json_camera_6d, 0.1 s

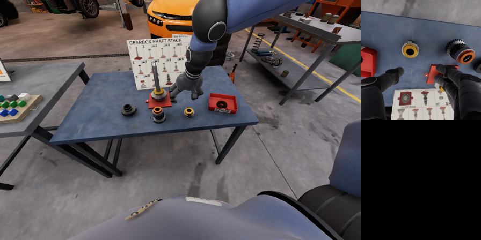R 18 -114 614, -15 33 93, -98 7 -18, 76, tips 0 -53 177, 15 46 178, -15 46 178. Base. Camera 525, 0 -63 -77
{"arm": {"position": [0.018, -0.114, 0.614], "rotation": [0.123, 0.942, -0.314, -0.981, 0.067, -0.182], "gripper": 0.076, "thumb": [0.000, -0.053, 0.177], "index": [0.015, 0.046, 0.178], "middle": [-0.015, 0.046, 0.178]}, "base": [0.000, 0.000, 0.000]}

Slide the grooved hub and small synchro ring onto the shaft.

{"arm": {"position": [0.048, -0.092, 0.629], "rotation": [0.124, 0.938, -0.323, -0.982, 0.069, -0.177], "gripper": 0.065, "thumb": [0.000, -0.042, 0.176], "index": [0.015, 0.041, 0.177], "middle": [-0.015, 0.041, 0.177]}, "base": [0.000, 0.000, 0.000]}
